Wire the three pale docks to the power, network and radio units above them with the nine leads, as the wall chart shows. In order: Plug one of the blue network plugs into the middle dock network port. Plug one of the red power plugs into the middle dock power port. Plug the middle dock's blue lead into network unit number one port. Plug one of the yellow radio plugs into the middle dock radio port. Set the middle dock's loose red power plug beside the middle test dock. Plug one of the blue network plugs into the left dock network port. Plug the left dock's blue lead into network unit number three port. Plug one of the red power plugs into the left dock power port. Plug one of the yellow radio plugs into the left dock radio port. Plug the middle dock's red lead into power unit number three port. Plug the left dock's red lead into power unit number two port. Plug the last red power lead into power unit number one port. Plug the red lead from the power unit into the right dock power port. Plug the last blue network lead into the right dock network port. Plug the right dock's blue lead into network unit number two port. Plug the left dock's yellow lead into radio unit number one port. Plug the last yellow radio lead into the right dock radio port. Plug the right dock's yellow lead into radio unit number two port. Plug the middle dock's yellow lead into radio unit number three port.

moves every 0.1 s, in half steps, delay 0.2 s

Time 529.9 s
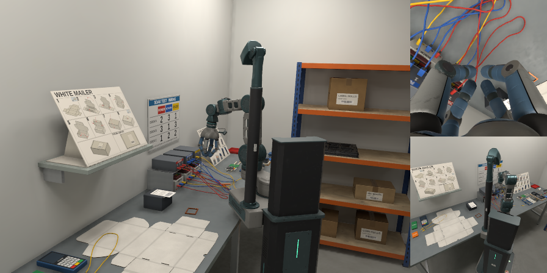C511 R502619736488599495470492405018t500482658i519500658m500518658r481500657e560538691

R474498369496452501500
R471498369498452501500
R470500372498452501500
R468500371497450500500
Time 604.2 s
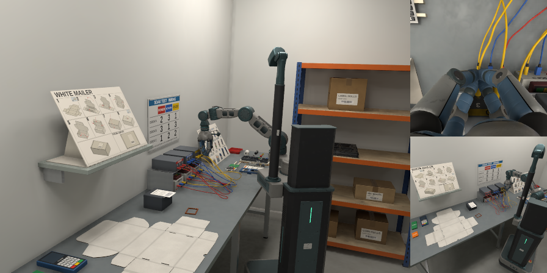C511 R501638819507600497410506456000t500493660i509500660m500508660r491500660e564565798

R488494504504500512500
R483494504505500514500
R481494504505500514500
R482494505504500512500
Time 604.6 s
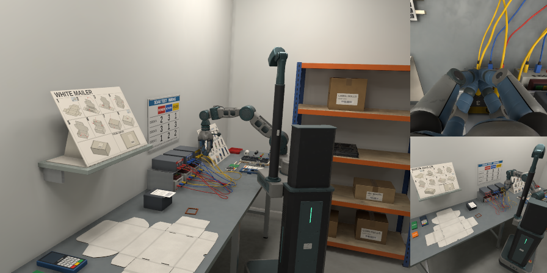C511 R501637819503600499410502456000t500493660i509500660m500508660r491500660e566563798

hold
hold
hold
hold
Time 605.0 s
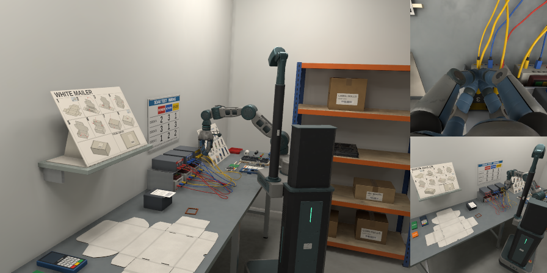C511 R500637819498600500410499457000t500493660i509500660m500508660r491500661e568562797

R497498500e510500500
R506498498e522494499
R508498497e514494500
hold
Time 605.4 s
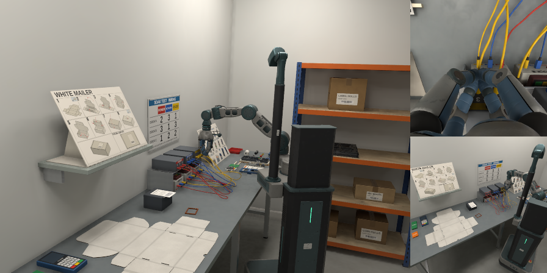C511 R500637819497600501410498457000t500493660i509500660m500508660r491500661e569562797

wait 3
Rt500541466i445500442r555500441
Rt500536471i450500451m500452453r550500451
Rt500516487i473500478m500475479r527500478
Rt500494497i501500494m500503495r499500494
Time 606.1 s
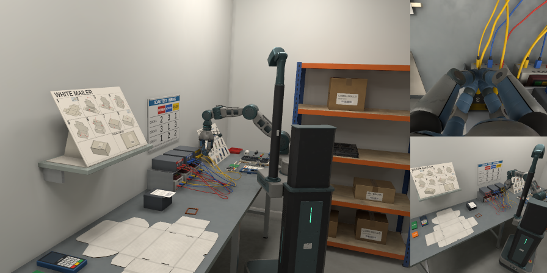C511 R500637819496600501410497456000t500493660i509500660m500508660r491500661e571561797

Rt500490498i509500497m500510498r491500497
Ri510500498r490500498
Ri506500500r494500500
hold
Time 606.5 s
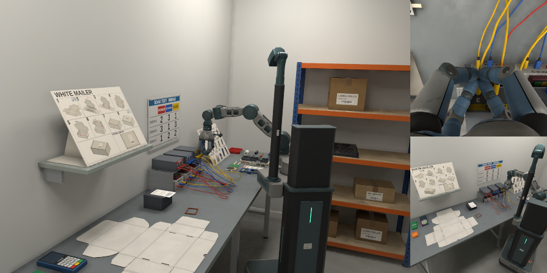C511 R501637819496600501410497457010t500485657i515500657m500514657r486500657e571561797

Rt500496500i503500501m500504500r497500501
R508488497t500491500i508500500m500508500r492500500
R515472494i507500500m500508500r492500500
R524458493i505500500r495500500
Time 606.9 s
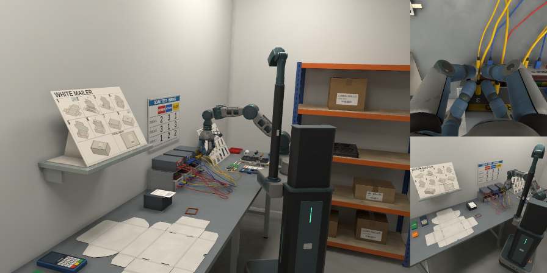C511 R501637819497600501410497456021t500480657i520500657m500520657r480500657e571561797

R524450493t500499500
R523440484
R519426472501500502500
R500428451503500505500
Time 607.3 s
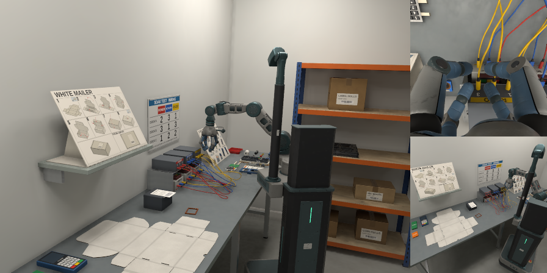C511 R505627817496600501410497457034t500473657i526500657m500526657r474500657e576557796

R475442430504500509500
R456456416504502512500
R452458411504502512500
R453458413504502512500
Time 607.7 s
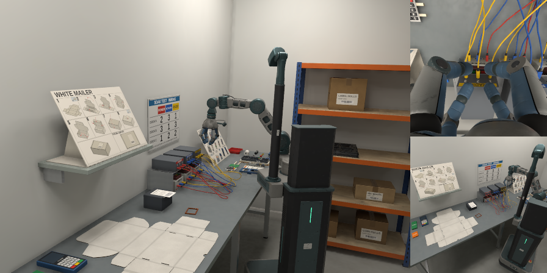C511 R503614806491600503410493457034t500474657i526500657m500527657r474500657e580551790

R452458411505500514500
R455462419506500513500
R461466427505500511500
R470474443503500508500
